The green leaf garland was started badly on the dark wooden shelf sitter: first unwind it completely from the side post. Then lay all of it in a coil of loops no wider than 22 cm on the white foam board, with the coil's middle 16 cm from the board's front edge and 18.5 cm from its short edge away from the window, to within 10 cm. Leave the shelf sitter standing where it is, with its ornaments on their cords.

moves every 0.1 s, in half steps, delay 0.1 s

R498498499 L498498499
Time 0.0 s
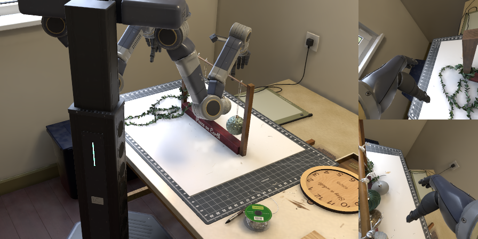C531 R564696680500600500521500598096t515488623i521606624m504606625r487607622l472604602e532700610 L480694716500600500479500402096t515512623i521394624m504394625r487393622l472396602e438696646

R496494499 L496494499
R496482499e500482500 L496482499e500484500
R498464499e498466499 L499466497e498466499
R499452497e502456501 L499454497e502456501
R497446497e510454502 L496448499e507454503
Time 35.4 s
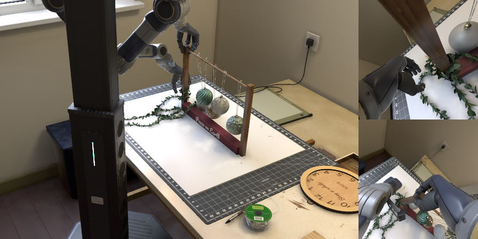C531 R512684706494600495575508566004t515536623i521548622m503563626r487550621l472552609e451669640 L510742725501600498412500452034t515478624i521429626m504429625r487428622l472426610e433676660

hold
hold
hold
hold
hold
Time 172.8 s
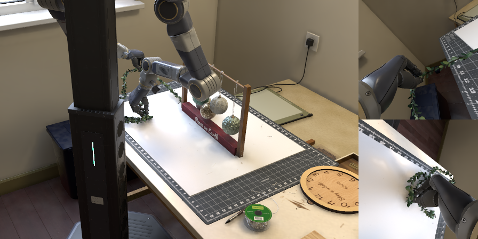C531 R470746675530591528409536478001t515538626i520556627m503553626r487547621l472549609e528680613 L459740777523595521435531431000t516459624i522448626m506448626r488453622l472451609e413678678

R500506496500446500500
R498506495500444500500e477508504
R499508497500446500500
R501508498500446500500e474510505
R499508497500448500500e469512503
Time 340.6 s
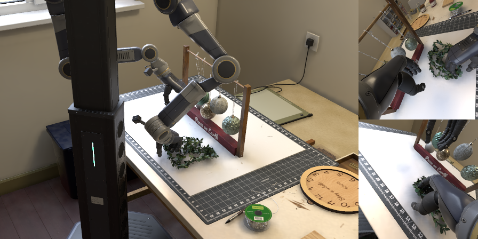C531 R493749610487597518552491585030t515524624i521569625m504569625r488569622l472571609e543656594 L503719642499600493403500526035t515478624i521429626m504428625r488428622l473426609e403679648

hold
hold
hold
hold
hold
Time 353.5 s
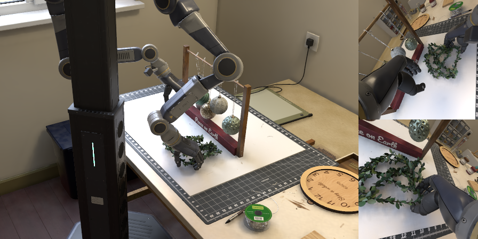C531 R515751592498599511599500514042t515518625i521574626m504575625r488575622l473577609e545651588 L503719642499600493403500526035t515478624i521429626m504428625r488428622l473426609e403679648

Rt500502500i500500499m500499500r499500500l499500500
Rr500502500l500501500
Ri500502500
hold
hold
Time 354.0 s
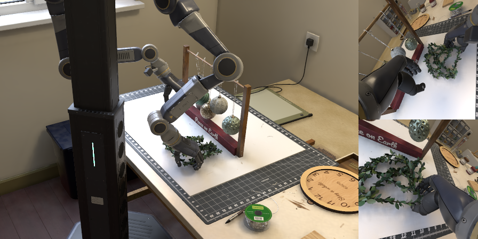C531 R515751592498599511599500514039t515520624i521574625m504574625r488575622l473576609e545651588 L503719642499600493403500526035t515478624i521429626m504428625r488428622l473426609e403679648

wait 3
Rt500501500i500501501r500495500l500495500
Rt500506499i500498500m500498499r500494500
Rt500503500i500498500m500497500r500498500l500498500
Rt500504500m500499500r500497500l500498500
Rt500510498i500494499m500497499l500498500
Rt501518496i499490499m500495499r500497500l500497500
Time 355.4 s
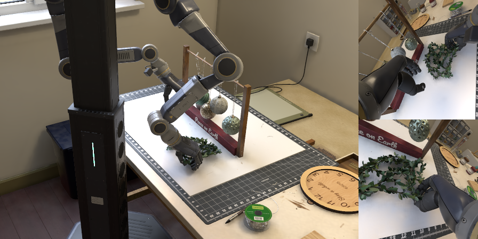C531 R515751592498599511599500514011t516539621i520564624m504566624r488565622l472568609e545651588 L503719642499600493403500526035t515478624i521429626m504428625r488428622l473426609e403679648

Rm500499501r500497500l500497500
Rt500497501
Rt500497501i500501501m500500501
hold
Rl500499500
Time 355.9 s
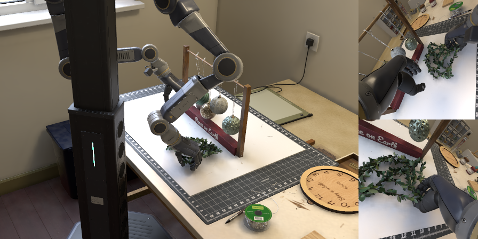C531 R515751592498599511599500514017t515533623i521565625m504565625r488561622l472563609e545651588 L503719642499600493403500526035t515478624i521429626m504428625r488428622l473426609e403679648

Ri500499500r500499500
hold
hold
Rt500499501
hold
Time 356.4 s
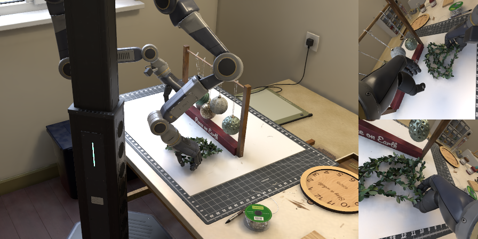C531 R515751592498599511599500514018t515531624i521565625m504565625r488560622l472562609e545651588 L503719642499600493403500526035t515478624i521429626m504428625r488428622l473426609e403679648

Rt500496500i500503500m500503500r500504500l500503501
Rt500488501i500511501m500511501r499514501l499513502
Rt500480500i500518500m500516500r500519501l500518501
Rt500481500i500517500m500516500r500521500l500517500
Rm500513499l501512498
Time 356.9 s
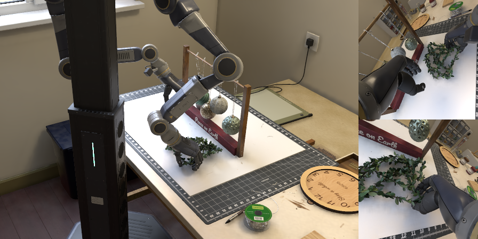C531 R515751592498599511599500514039t515520625i521575626m504574626r487572623l471574611e545651588 L503719642499600493403500526035t515478624i521429626m504428625r488428622l473426609e403679648

Rm500506500l501508498
Ri500501500m500502500
hold
Rl500501500
hold
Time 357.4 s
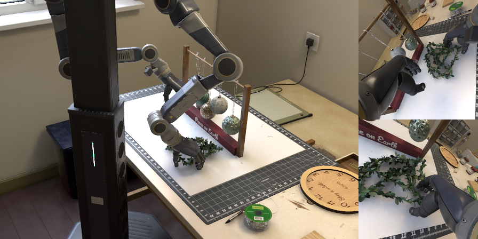C531 R515751592498599510599500514062t515508624i521585626m504585625r488585622l473587609e545651588 L503719642499600493403500526035t515478624i521429626m504428625r488428622l473426609e403679648

hold
hold
hold
hold
hold
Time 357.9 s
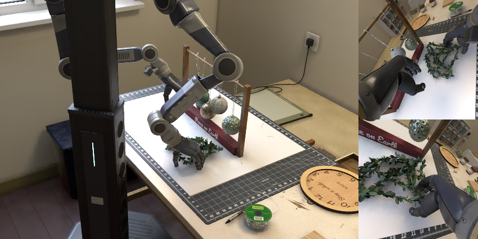C531 R515751592498599511599500514062t515508624i521585626m504585625r488585622l473588609e545651588 L503719642499600493403500526035t515478624i521429626m504428625r488428622l473426609e403679648

hold
R501488487
R503474477
R505460476e516478493
R506450479e521474495
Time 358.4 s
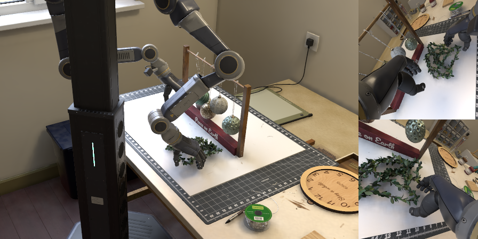C531 R516747589498599510599500514062t515508624i521585626m504585625r488585622l473588609e546649587 L503719642499600493403500526035t515478624i521429626m504428625r488428622l473426609e403679648

R505442483501496498500e522470498
R503442486501488496500e521474502
R502460494502478494500
R500480500503470493500
R499492504503466493500
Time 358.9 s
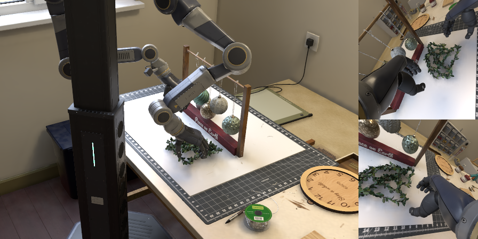C531 R517734586500599511597497526062t515508624i521585626m504585625r488585622l473588609e551643587 L503719642499600493403500526035t515478624i521429626m504428625r488428622l473426609e403679648

R496496505503466493500
R499496504504468491500e498516516
R499496504504468491500
R496496505503466493500
R496496505503466493500
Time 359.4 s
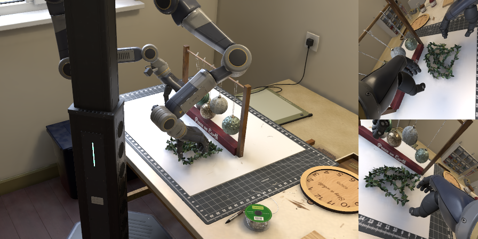C531 R517733587504599515583489555062t515508624i521585626m504585625r488585622l473588609e551646591 L503719642499600493403500526035t515478624i521429626m504428625r488428622l473426609e403679648

R499496504503468493500
R499494504503468493500e501512520
R499494504503466493500
R498496506503466493500
R498496506504468491500
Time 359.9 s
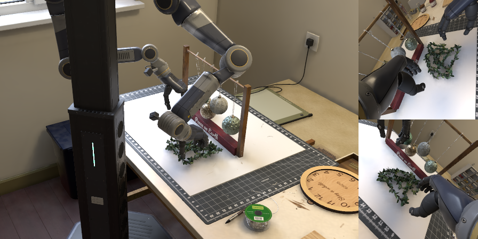C531 R517731588505598519560482578062t515508624i521585626m504585625r488585622l473588609e551649595 L503719642499600493403500526035t515478624i521429626m504428625r488428622l473426609e403679648

R497496503503468493500
R497494503503468493500e507494503
R499494504503468493500
R501496503503468493500
R499496504503472493500
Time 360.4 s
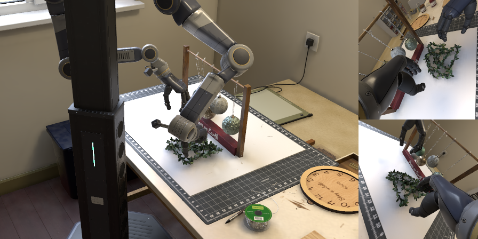C531 R517730590506597523531476592062t515508624i521585626m504585625r488585622l473588609e552649598 L503719642499600493403500526035t515478624i521429626m504428625r488428622l473426609e403679648

R497498503503484497500
R497498501
R498498499500500500500
hold
hold
Rt516509501i500510499m500504501r500501500
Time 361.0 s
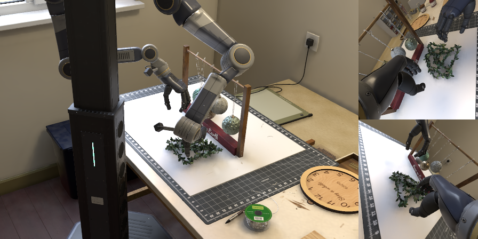C531 R517730590505597526521474594062t515508624i521585626m504585625r488585622l473588609e553649600 L503719642499600493403500526035t515478624i521429626m504428625r488428622l473426609e403679648

Rt542530495i502528494m500517501r499511500l499503499
Rt554554479i504544483m500540496r498529496l495513495
Rt539570461i505542478m500557481r496548484l491522489
Rt500571454i504530479m500549476r496544479l490527482
Rt485548466r497526484l492523481
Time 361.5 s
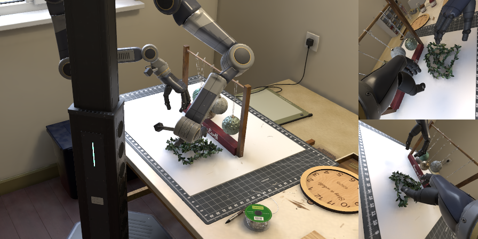C531 R517730590505597525521474594055t572556607i525627612m504625622r485614618l468600605e553649600 L503719642499600493403500526035t515478624i521429626m504428625r488428622l473426609e403679648

Rt485523484i501507493m500510490r499510491
Rt492507495i500503496r499506494l498506493
R497504501t496502500
R494530500t498501500
R492556499r500501499e472526489
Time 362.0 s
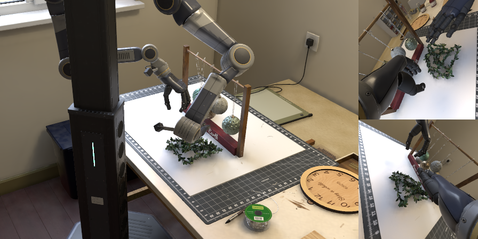C531 R517730590505597525521474594029t556604574i527643597m504653602r482644599l460623586e553650600 L503719642499600493403500526035t515478624i521429626m504428625r488428622l473426609e403679648

R492564499t501500500e468530489
R493560497t502499500e470526490
R494550498
R497540501
R498538499t498501500
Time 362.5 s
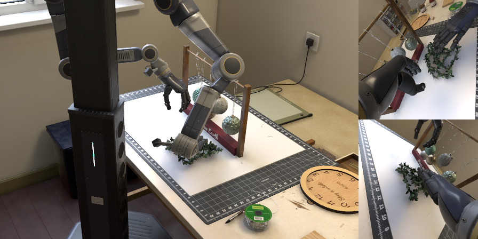C531 R516746590505596526521474594030t557603574i527643597m504653602r482645598l460623585e545656597 L503719642499600493403500526035t515478624i521429626m504428625r488428622l473426609e403679648

R498538499
R497538501
R497538501t499500500
R498536499t501500500
R498534499t499500500e471516497
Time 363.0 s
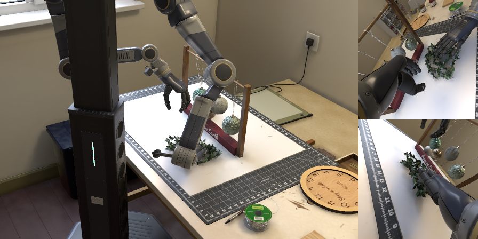C531 R516757590505596526521474594029t556604574i527643597m504653602r482645597l460623585e538660594 L503719642499600493403500526035t515478624i521429626m504428625r488428622l473426609e403679648

R500522500t500500501
Rt499500500
R498500499i500499501
hold
Ri500499502m501500500
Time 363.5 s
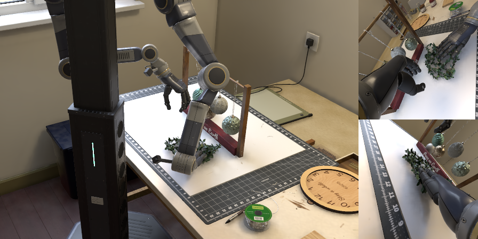C531 R516762590505596526521474594030t555604574i527644596m504653602r482645597l460623585e533663593 L503719642499600493403500526035t515478624i521429626m504428625r488428622l473426609e403679648

hold
hold
Rr500499500
Rm499500500
R498488499i501500500
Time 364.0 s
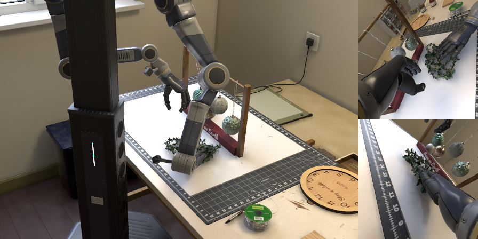C531 R516762590505596526521474594030t555604574i526644597m505653601r482645597l460623585e534663593 L503719642499600493403500526035t515478624i521429626m504428625r488428622l473426609e403679648

R498468499
R500456500m500500501
R499452502i500501499r500501500
R498450499e533482515
R500446496e529484514
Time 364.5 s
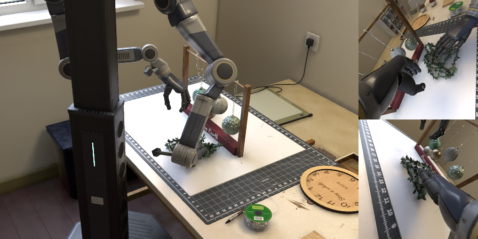C531 R516753590505597525521474594030t555604574i527644597m505654601r482644597l460623585e541659595 L503719642499600493403500526035t515478624i521429626m504428625r488428622l473426609e403679648

R499438491i500501499e529478507
R500426485m500500499e531470504
R500426483
R500434485m500500499e529462488
R499456491e520466482
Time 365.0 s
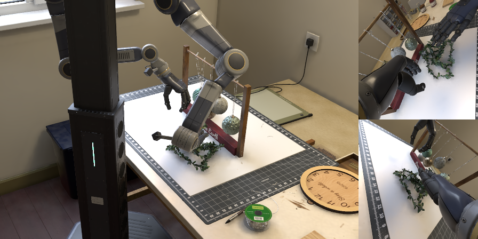C531 R516735587505597525521474594030t555604574i527645595m505653602r482645597l460623585e549652597 L503719642499600493403500526035t515478624i521429626m504428625r488428622l473426609e403679648

R497482497
R498496499
hold
hold
hold
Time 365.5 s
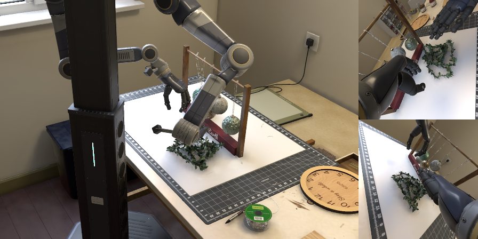C531 R516729586505597525521474594030t555604574i527645595m505653601r482645597l460623585e552647595 L503719642499600493403500526035t515478624i521429626m504428625r488428622l473426609e403679648

hold
hold
hold
hold
hold
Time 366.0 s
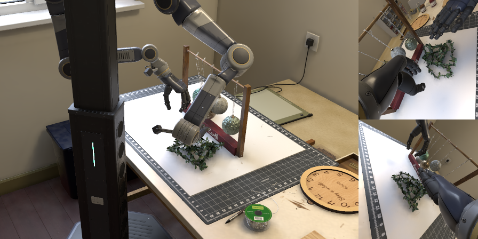C531 R516729586505597526521474594030t555604574i527645595m505653601r482645597l460623585e552647594 L503719642499600493403500526035t515478624i521429626m504428625r488428622l473426609e403679648

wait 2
R512490492493510502500
R527482485487522506500
R533480483484526507500
R533478483484526507500
R534478485484526507500
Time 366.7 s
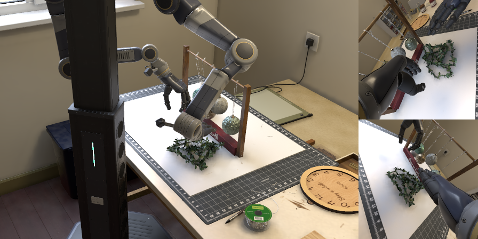C531 R520727583505598519532481593030t555604574i527645595m505653601r482645597l460623585e556642595 L503719642499600493403500526035t515478624i521429626m504428625r488428622l473426609e403679648

R534480485484526507500e527470519
R532480485484526507500e522482530
R527482485485522505500e518490535
R516488491490512503500e509496521
R503496497497504501500e503500508
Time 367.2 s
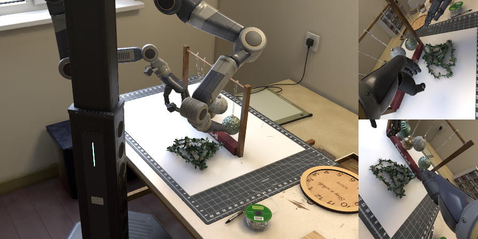C531 R530721578500600501556499583030t555604574i527645595m505653601r482645597l460623585e562635601 L503719642499600493403500526035t515478624i521429626m504428625r488428622l473426609e403679648

hold
hold
Rt501500500i499498502
Rt511492504i498494507m500498503r500499500
Rt523467521i497484516m499487512r501494506l501499502
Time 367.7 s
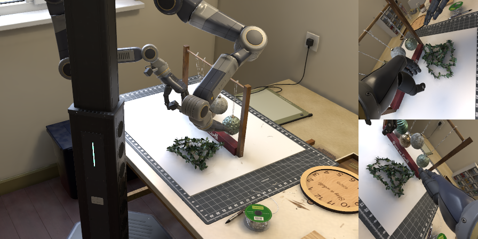C531 R531721577500600500558500582030t556604574i527644597m505653601r482645598l460623585e563635602 L503719642499600493403500526035t515478624i521429626m504428625r488428622l473426609e403679648

Rt514437538i496476520m499473518r503487512l503497504
Rt480414546i496468521m499467518r504478517l507491510
Rt442413531i497477513m500468512r504476516l510485514
Rt449442513i498486507m500478506l508488511
Rt465469499r502483507
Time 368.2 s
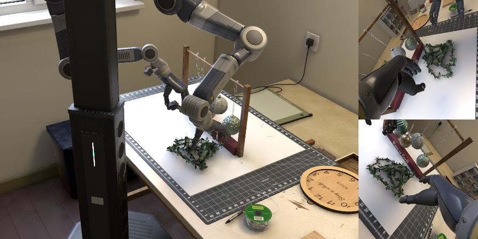C531 R531721577500600500558500582090t539507626i522609623m504614624r486620617l468612597e563635602 L503719642499600493403500526035t515478624i521429626m504428625r488428622l473426609e403679648

Rt487489497l502495504
Rt493495498
R497504497500496500500t496510501i500493502m500493501r500491500l501495503 L499504502500506500500
R496514494500484500500t498517501i500488501m500487500r500488500l501492504e490528515 L503516503501520498500
R497524492500474500500t499516501i500488501m500488500r500488500l501492504e484544524 L506526507503530499500
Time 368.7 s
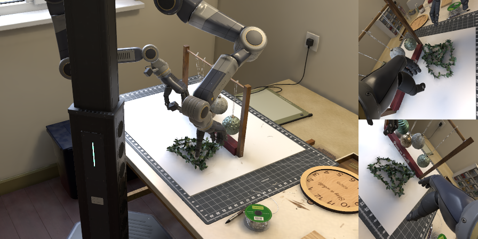C531 R531722577500600500555500583094t515493624i521603625m504603626r488603622l472602604e562636602 L503720642498600494404500530035t515478624i521429626m504428625r488428622l473426609e403679648

R497526490500470500500t500512500i500489500m500489500r500488500l501492504e485536516 L507530509503534499500
R497526490500470500500t500512500i500489500m500488500r500488500l500494503e487526506 L508530507501534496500
R495526490500472500500t500512500i500489500m500488500r500488500l500492503e488522504 L506530507503534497500
R494526489499472497500t500506500i500489500m500488500r500488500l500488501 L504528506503534497500
R494526489501472498500t500503500i500496500m500495500r500495500l500488501 L505528509503534497500
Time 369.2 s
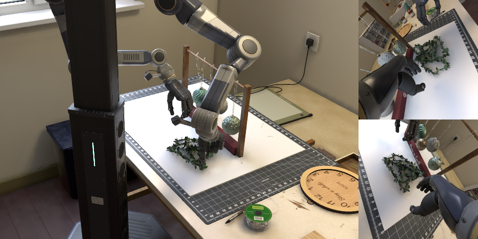C531 R530729574499600500530500595053t515515624i521583626m504583625r488583622l472590609e558645605 L506729644499600497419501559035t515478624i521429626m504428625r488428622l473426609e411678650

R495526490500472500500t500502500i500495500m500495500r500495500l500495500 L505530509503536499500
R497526492500470500500i500499500m500499500l500497500 L508530507503534499500
R497526492500472500500t500499500i500498500m500498500r500498500l500499500 L506530507503530497500
R497526492498476499500t500504499i500497499m500498499 L505530504501526496500
R496526494498480499500t500501500i500498500m500498500 L503528503501518498500
